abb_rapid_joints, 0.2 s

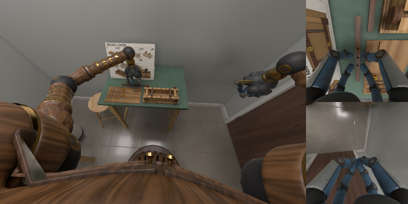R joints 89 80 -83 128 69 -94 76, 556 -510 218, 27 -15 -95, 72 -62 31, 5, tips 0 -13 178, 11 0 179, 0 12 178, -12 0 178. L joints 47 69 -88 94 69 -93 95, 715 244 40, 0 0 -100, -66 -75 0, 38, tips 0 29 179, 28 0 179, -1 -29 179, -28 0 179. Torso joints 302. Base. Camera 104 7 731, 52 6 -85, 12 -99 0
T_ROB_R: MoveAbsJ [88.8,79.9,-82.8,127.7,69.4,-94.3,75.9], vmax, fine, tool0;
T_ROB_R: g_MoveTo 4.8;
T_ROB_R: Set_thumb [0.0,-12.7,178.4];
T_ROB_R: Set_index [11.4,-0.2,178.5];
T_ROB_R: Set_middle [-0.2,11.7,178.4];
T_ROB_R: Set_ring [-11.9,-0.3,178.1];
T_ROB_L: MoveAbsJ [46.7,68.6,-88.2,93.7,68.6,-92.7,94.5], vmax, fine, tool0;
T_ROB_L: g_MoveTo 37.7;
T_ROB_L: Set_thumb [0.0,28.5,178.5];
T_ROB_L: Set_index [28.5,0.4,178.6];
T_ROB_L: Set_middle [-0.6,-28.8,179.2];
T_ROB_L: Set_ring [-27.7,0.2,178.6];
Set_torso [301.9];
Set_base [0.0,0.0,0.0];

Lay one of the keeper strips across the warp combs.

T_ROB_R: g_MoveTo 0.0;
T_ROB_R: Set_thumb [0.0,-10.5,177.4];
T_ROB_R: Set_index [7.4,-0.2,176.5];
T_ROB_R: Set_middle [-0.2,7.6,176.4];
T_ROB_R: Set_ring [-8.8,-0.2,176.1];
T_ROB_L: MoveAbsJ [46.6,68.7,-88.1,93.5,68.6,-92.7,94.4], vmax, fine, tool0;
T_ROB_L: g_MoveTo 38.2;
T_ROB_L: Set_thumb [0.0,28.6,178.5];
T_ROB_L: Set_index [28.6,0.4,178.5];
T_ROB_L: Set_middle [-0.5,-28.7,179.3];
T_ROB_L: Set_ring [-28.0,0.2,178.7];
Set_base [0.1,0.0,0.0];
